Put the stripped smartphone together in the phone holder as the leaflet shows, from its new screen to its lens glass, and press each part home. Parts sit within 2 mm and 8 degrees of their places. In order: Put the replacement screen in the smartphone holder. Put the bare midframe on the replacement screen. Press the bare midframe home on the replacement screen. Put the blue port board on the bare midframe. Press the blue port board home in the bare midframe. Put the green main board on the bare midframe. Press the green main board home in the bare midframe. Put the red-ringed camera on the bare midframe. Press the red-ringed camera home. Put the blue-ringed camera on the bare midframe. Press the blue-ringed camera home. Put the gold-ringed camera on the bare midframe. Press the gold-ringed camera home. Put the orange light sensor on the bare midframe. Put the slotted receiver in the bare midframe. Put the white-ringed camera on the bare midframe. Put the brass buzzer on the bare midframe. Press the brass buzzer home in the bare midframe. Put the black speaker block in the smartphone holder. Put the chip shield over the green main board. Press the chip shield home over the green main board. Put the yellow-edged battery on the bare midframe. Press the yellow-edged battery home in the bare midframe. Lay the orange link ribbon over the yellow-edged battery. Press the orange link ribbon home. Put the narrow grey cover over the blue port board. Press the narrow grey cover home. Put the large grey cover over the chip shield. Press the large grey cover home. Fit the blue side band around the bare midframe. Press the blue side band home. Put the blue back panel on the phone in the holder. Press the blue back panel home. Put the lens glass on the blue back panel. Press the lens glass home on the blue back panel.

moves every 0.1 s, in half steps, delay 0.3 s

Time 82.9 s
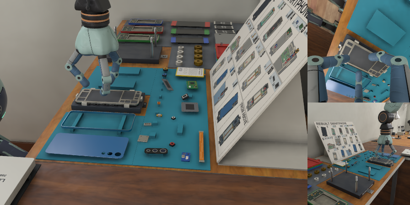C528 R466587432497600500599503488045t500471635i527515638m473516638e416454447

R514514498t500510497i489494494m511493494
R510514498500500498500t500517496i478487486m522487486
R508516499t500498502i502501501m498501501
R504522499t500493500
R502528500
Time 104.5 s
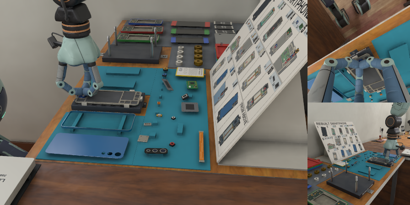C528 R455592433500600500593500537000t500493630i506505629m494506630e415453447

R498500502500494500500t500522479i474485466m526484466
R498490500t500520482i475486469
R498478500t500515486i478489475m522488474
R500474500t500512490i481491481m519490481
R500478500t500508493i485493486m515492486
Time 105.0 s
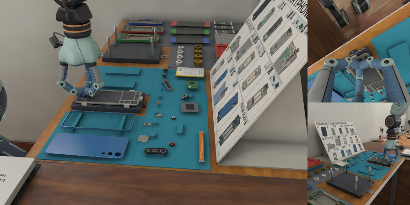C528 R455592433500600500593500536000t500495628i506505628m494505629e415453447

R500488500t500505496i489496491m511495491
Rt500501499i494498496m506498496
Rt500497501i499502500m501501500
Rt500495503i502504503m498503502
Ri502503502
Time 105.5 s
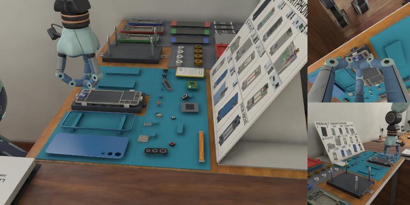C528 R455587433500600500593500536000t500495629i506505628m494505629e410451448

hold
Rt500509493i488493489m513492489
Rt500519484i476486474m524485474
Rt500523478i473484465m527483464
Rt500520481i474486468m526486467
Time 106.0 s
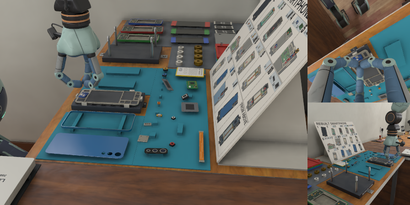C528 R455587433500600500593500536005t500491631i508508631m492508631e410451448

R500504498500506500500t500516485i477488474m523488474
R499516496500526500500t500512488i480489479m520489479
R499526496500538500500t500509492i483492485m516492485
R500522498500524500500t500505495i487494490m512494490
R498512498t500502498i492497495m507497495
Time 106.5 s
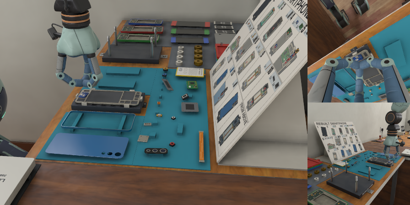C528 R455587433500600500594500535000t500496629i506505629m494505629e411451448

R498508500t500498500i497500499m502500499
Rt500495502i501503502m498503502
R500502500
R500500500500498500500t500498501i500501501m500502500
R500500502500488500500t500511492i486493487m514493486
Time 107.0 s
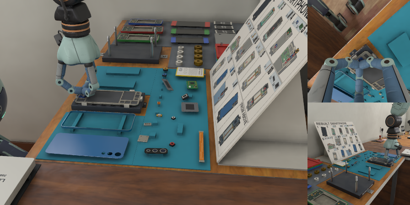C528 R455592433500600500598500518000t500494630i506505629m494505629e415453447

R503500504500478500500t500521482i476487471m524487470
R503500504500474500500t500522479i474487464m527486464
R501500506500474500500t500517483i476488471m524488470
R499500504500480500500t500513487i479490477m521489476
R496500499500486500500t500510490i482492482m518491482
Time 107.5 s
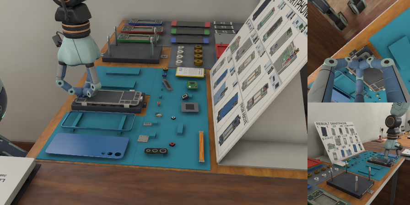C528 R455592433500600500597500526000t500495628i506505628m494506628e415453447

R497500496500496500500t500507493i486494487m514493487
R499500496500506500500t500503496i490497492m510496492
R503500495500514500500t500499499i495499497m505499497
R504500497500516500500t500495502i500502501m500502501
R504500501500506500500t500495503i502504503m498503503
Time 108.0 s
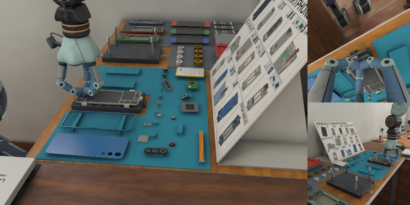C528 R455592433500600500591500541000t500496629i506505628m494506629e415453447

R503500504500498500500m498502502
R500500502500494500500t500505497i493497495m507496494
R498498500500494500500t500516487i480488479m520488479
R498488500t500524477i472484463m527484463
R498478500t500520481i474486467m526486466
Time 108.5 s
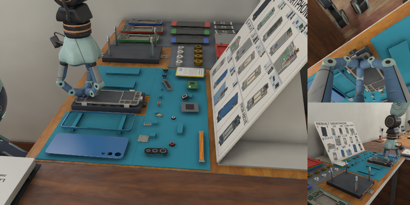C528 R456592433500600500594500534005t500490631i508508630m492508631e415453447

R498474500t500516485i477489474m523488473
R500478500t500512489i480490480m520490479
Rt500509492i484492485m516492485
Rt500505495i488495490m512494490
R500500500t500501498i492498495m508497495
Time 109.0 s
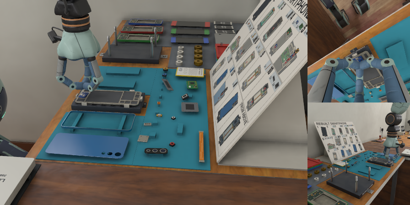C528 R455588433500600500593500537000t500496628i506506628m494506628e411452448

Rt500498500i497501499m503500499
Rt500494503i502504503m498503503
Rm498503502
Rt500499501i500502501m500501500
Rt500512492i486493487m514493486
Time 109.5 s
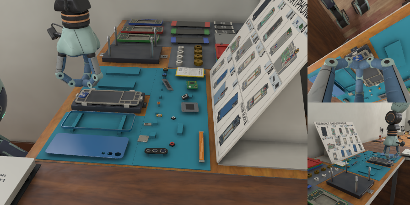C528 R455587433500600500593500536000t500494629i506505629m494506629e410451448

Rt500521481i475485470m525486470
Rt500522479i474485464m526485465
Rt500517484i476487471m524487472
R502504498498498498500t500515486i478488474m523488475
R505516493495496493500t500507493i486493485m515493486
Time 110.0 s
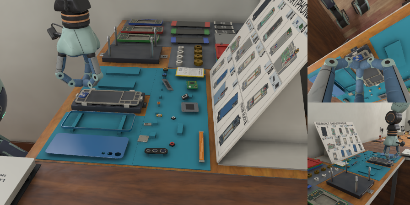C528 R455587433500600500593500536000t500496628i506506629m494506628e410451448

R508526490492494489500t500494501i500501499m500502499
R505522493t500487504i510507504m491507504
R502512498m490508505
R500506500
R500504500t500498501i503502502m496502502
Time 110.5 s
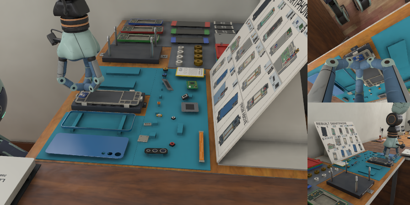C528 R456590432504600496592497539000t500496628i506506628m494506628e412452448

Ri500499501m500499501
R500502500i501499500m499499500
R500502500500494498500t500510493i489492490m512491489
R498502502500490498500t500520485i478485477m523485476
R498500502500488500500t500524479i473483467m528483466
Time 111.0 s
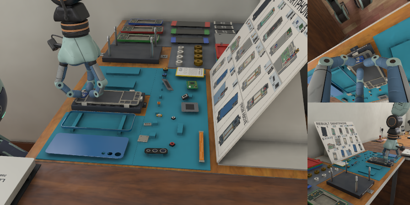C528 R457592432505600496592497539021t500484632i515512632m484513633e414453447

R500500502500488500500t500517488i480487479m520488480
R502500502500490500500t500493506i506502506m494503507
R500500502500490500500t500501501i496496499m504496500
R500500502500490500500t500491506i506502506m494502507
R502500502500490500500
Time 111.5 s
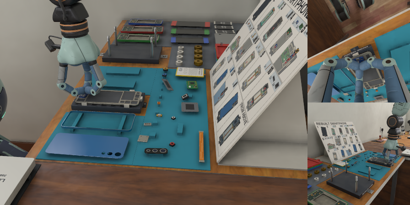C528 R457592432506600496588496547000t500495625i507506625m493506625e414453447

R502500502500492500500t500494504m495503505
R500500502500494500500i502501502m498501502
Ri501500501
hold
Rt500498501
